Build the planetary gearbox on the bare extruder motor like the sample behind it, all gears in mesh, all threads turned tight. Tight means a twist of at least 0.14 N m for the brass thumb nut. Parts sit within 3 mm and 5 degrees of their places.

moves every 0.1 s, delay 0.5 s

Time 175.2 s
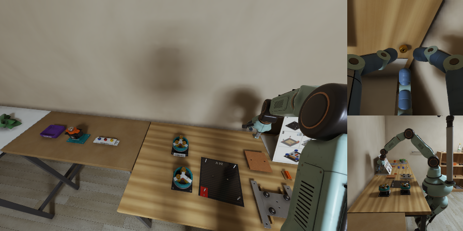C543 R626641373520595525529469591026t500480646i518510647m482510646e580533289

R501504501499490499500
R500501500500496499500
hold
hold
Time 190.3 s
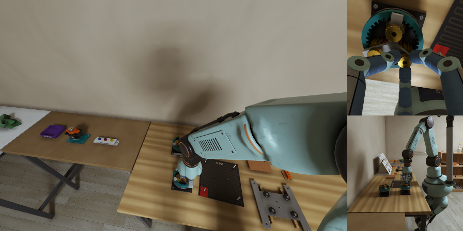C543 R520641305500600500587500450014t500485646i512507646m486508646e549512259

Rt500506498i494498498m506494497
Rt500502499i498499499m502498499
Rt500499500i501500500m500501500
Rt500497500i503501500m498502500
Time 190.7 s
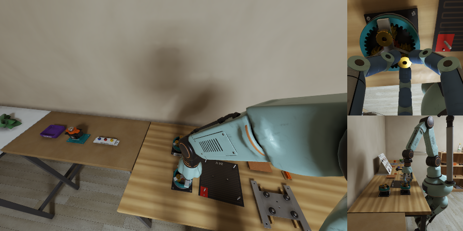C543 R520641305500600500572500431014t500485646i512507646m486508646e550512258

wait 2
Ri502501500
Rt500499500
R500500500500499500500
R500499500500491500500
R500499500500480500500
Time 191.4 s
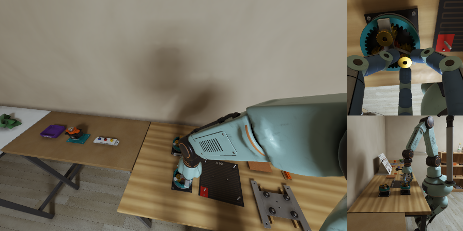C543 R520641305500600500573500431021t500482647i515509647m484510647e550512258

R500499500499464500500
R500499500499451500500
R500499500500445500500
R500500500500443500500
R499500500500443500500
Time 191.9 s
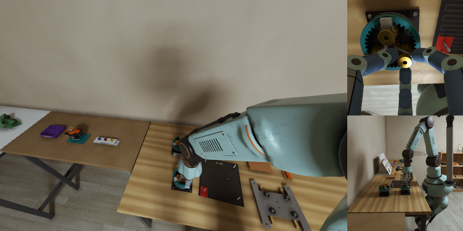C543 R520641305500600500579500439023t500481647i517510647m483510647e550512258

R499500500500444500500
R500500500500444500500
R500500500500443500500
R500500500500443500500
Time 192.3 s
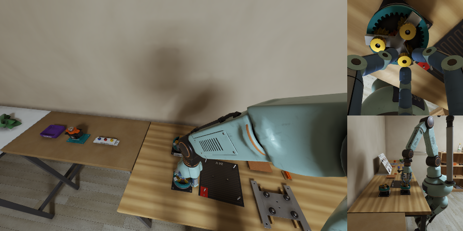C543 R520641305500600500600500507023t500481647i517510647m483510647e550512258

R500500499500444500500
R500500499500444500500
R500500500500444500500
R500500500500443500500
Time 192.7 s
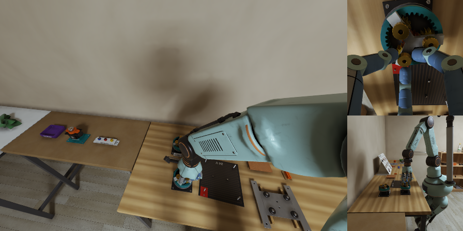C543 R520641305500600500560500580023t500481647i517510647m483510647e550512258

R500500500500443499500
R500500500500443499500
R500500500499444500500
R500500500499443500500
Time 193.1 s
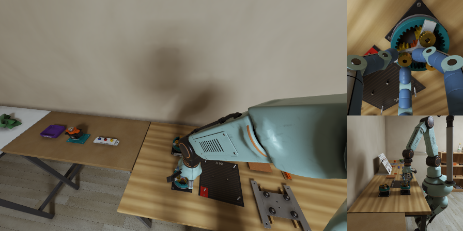C543 R520641305500600501479499598023t500481647i517510647m483510647e550511258

R500500500500443500500
R500500500500443500500
R500500500500444500500
R500500500500443500500
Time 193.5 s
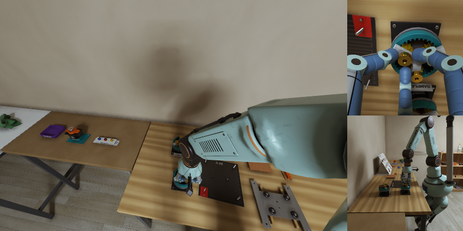C543 R520641305500600500413500549023t500481647i517510647m483510647e550512258

R500500500500444500500
R500500500500443500500
R500500500501446500500
R501501500501457500500
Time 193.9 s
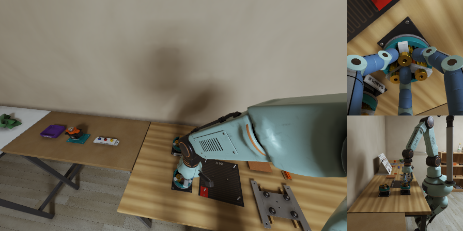C543 R520641305500600500406500467023t500481647i517510647m483510647e550512258

R501502500500470500500
R500502500500484500500
R500501500500495500500
hold
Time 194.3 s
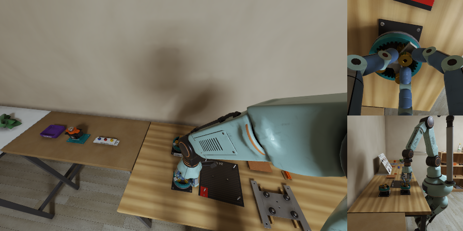C543 R520641305500600500462500407023t500481647i517510647m483510647e550512258

R500500500
hold
hold
R500500500500501500500t500506500i495497500m505497500
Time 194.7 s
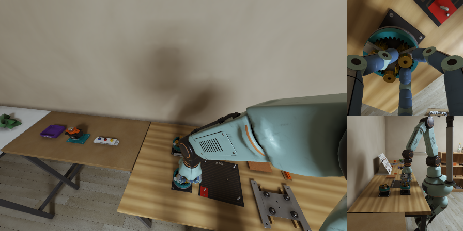C543 R520641305500600500500500400023t500481647i517510647m483510647e550512258

R500500500500502500500
R500500500500505500500t500506500i495497500m505497500
R500500500500509500500t500503498i497498498m503498498
R500500500500517500500t500507496i492495495m508495495
R500501500500526500500t500511494i486493492m513491492
R500500500500539500500t500512494i485492491m514491491
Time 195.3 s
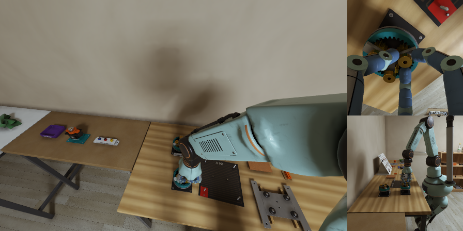C543 R520641305500600500498500400019t500483647i515509647m485509647e550512258

R500499499500549500500i485493492m513491492
R500500499500553500500
R499500500500555500500
R499499500500555500500
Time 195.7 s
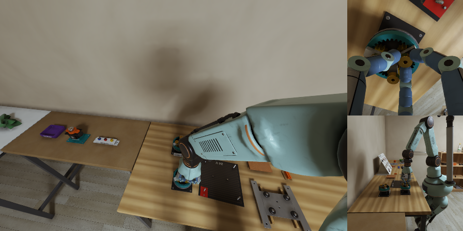C543 R520641305500600500479500402015t500485647i514507647m487509647e550512258

R499499500500555500500
R499500500500554500500
R499499500500555500500
R499499500500555501500
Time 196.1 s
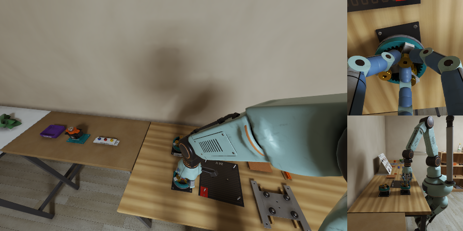C543 R520642305500600500419500441014t500485647i514507646m487508646e550512258

R499500500500554501500
R500499501500555500500
R499499501500555500500
R499499501501555500500
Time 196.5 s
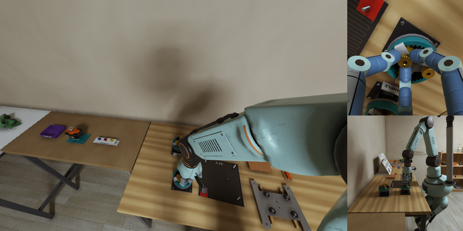C543 R520642305500600500402500520014t500485647i513507646m487508646e549512259

R500499501501554500500
R500499501500554500500
R500499501500554500500
R500499501500555500500
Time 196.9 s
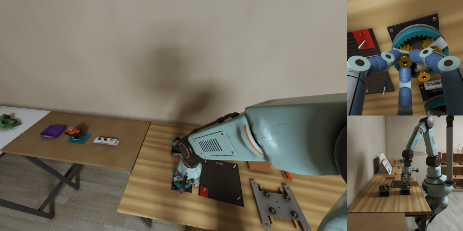C543 R520642305500600500448500585014t500485647i513507646m487508646e549512259

R500499500500555500500
R500499500501555500500
R500499500501555500500
R500499500500555500500
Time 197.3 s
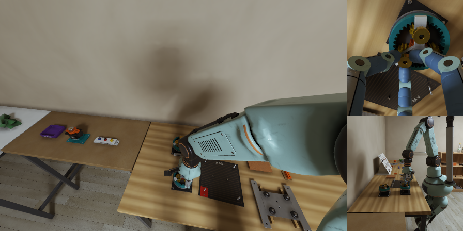C543 R520642305500600500526500596014t500485647i513507646m486508646e549512259

R500499501500555500500
R501499500500555500500
R501499500501552500500
R500499500500545500500
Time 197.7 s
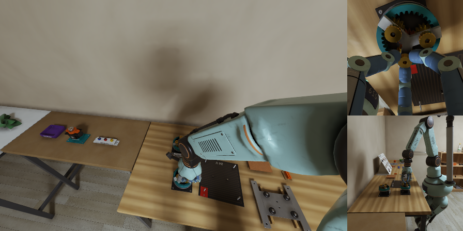C543 R520642305500600500589500546014t500485647i513507646m486508646e549512259

R500499500500533500500
R500499500500518500500
R500499500500506500500
hold
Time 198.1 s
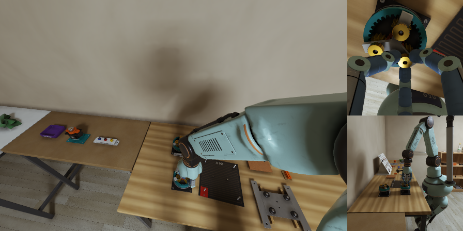C543 R520642305500600500594500466014t500485647i513507646m486508646e549512259

hold
hold
hold
R500498500
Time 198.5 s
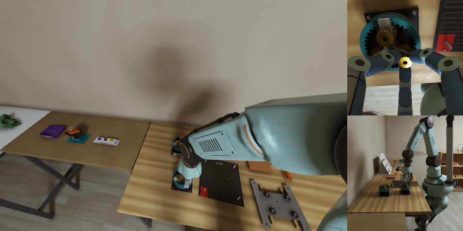C543 R520642305500600500573500431014t500485646i513507647m486508646e550512259

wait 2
Rt500508496i489495494m510494495
Rt500503499i496498499m504498499
Rt500499500i501501500m499501500
Rt500497500i503501500m497501500
Rt500497499i502501499m497501499
hold
Ri501501500m499500500
Rt500499500i501501500
R500500500500499500500
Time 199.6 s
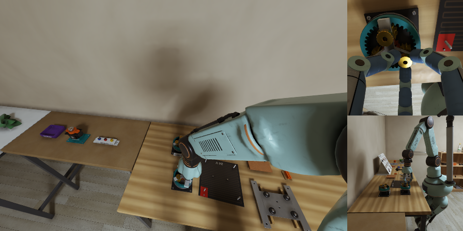C543 R520641305500600500573500431017t500484647i514508647m485509647e550512258

R500499500500491500500
R500499500500479500500
R500499500500464500500
R500499500500451500500
R500499500500445500500
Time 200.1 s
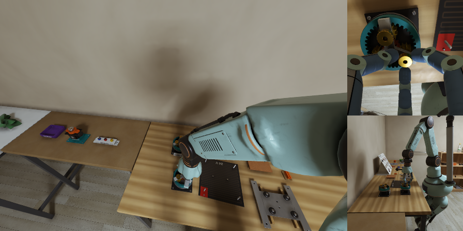C543 R520641305500600500573500431022t500481646i516509647m483510647e550512258

R500500500500443500500
R500500500500444500500
R500500500500444500500
R500500500500444500500
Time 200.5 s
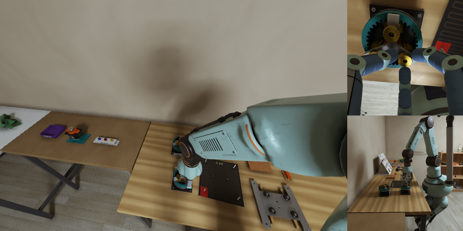C543 R520641305500600500590500457023t500481646i517510646m483510647e550512258

R500500500500443500500
R500500500500443500500
R499500500500443500500
R499500500500443500500
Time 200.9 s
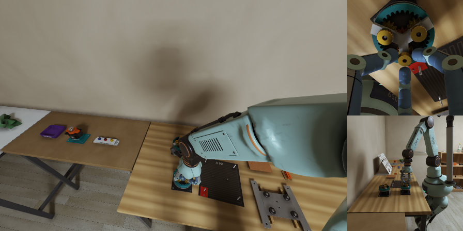C543 R520640305500600500592500539023t500481646i517510646m483510647e550512258

R500500500500443500500
R500500500500444500500
R500500500500444499500
R500500500500444499500
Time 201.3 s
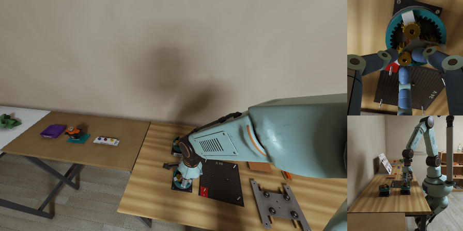C543 R520640305500600500532500595023t500481646i517510646m483510647e550511258

R500500499500444500500
R500500499500444500500
R501500500500443500500
R500500500500443500500
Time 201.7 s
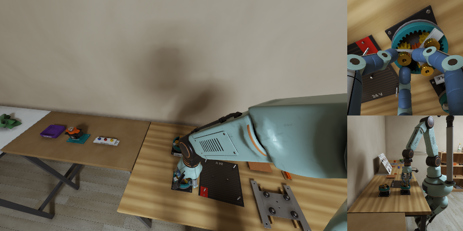C543 R520640305499600500449499586023t500481646i517510646m483510647e550511258

R500500500500444499500
R500500500500444499500
R500500500500444500500
R501500500500443500500
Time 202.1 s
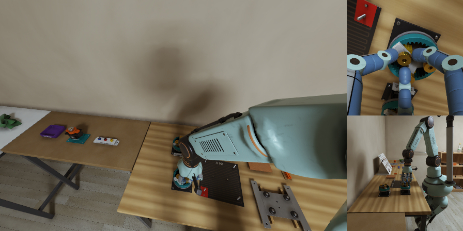C543 R520640305500600500402500519023t500481646i517510646m483510647e550511258

R501500500500446500500
R500501500500457500500
R500502500500470500500
R500502500500485500500
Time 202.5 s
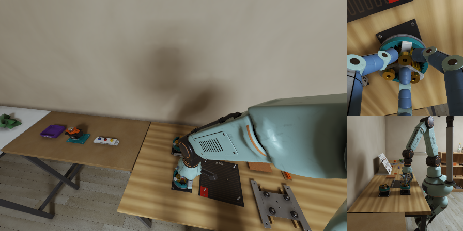C543 R520640305500600500421500439023t500481646i517510646m483510647e550511258

hold
hold
R500500500500500500500
hold
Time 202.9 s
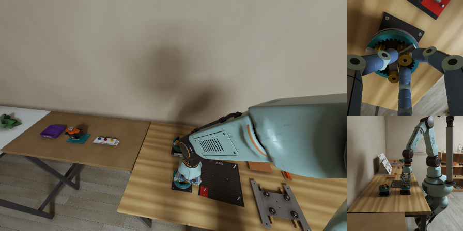C543 R520641305500600500486500401023t500481646i517510646m483510647e550512258

hold
hold
hold
R500501500
hold
